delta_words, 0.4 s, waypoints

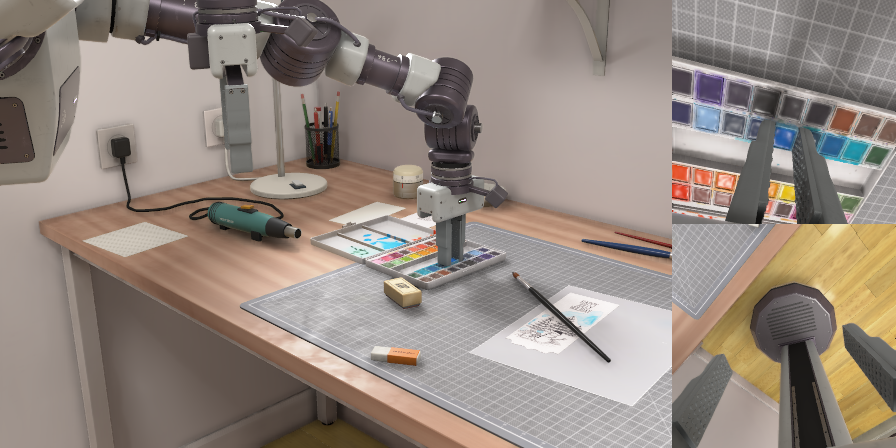R -118 216 924, 0 100 0, 18 0 -98, 104. L 169 501 1275, 0 100 0, -77 0 -63, 17. Camera 511, -1 32 95, 100 3 0

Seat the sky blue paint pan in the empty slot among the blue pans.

R right 0 L right 1 near 1 tipaway 0 open 15
